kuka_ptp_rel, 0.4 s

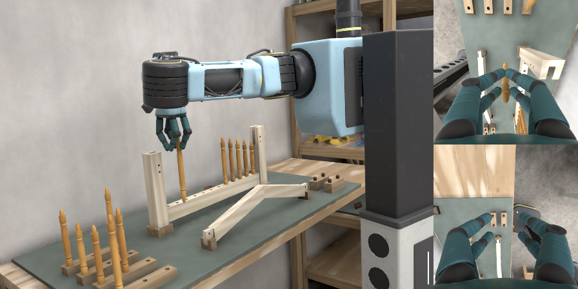R joints 89 88 -75 120 -83 102 19, 372 -370 313, 0 0 -100, -97 -26 0, 43, tips 19 -30 131, 19 30 131, -19 30 131, -19 -30 131. L joints 85 96 -75 127 -84 98 46, 343 382 289, 0 1 -100, 97 26 0, 0, tips 19 5 131, 19 -8 131, -19 -14 131, -19 14 131. Torso joints 750. Base. Camera -686 858 485, 84 -50 -18, -52 -85 -8

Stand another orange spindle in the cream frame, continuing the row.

R: PTP_REL {A1 -0.21, A2 0.07, A3 0.40, A4 0.08, A5 0.10, A6 0.13, A7 0.02}
R: GRIP(43.9)
L: PTP_REL {A1 0.97, A2 -20.23, A3 -1.08, A4 -5.85, A5 -2.21, A6 1.55, A7 14.06}
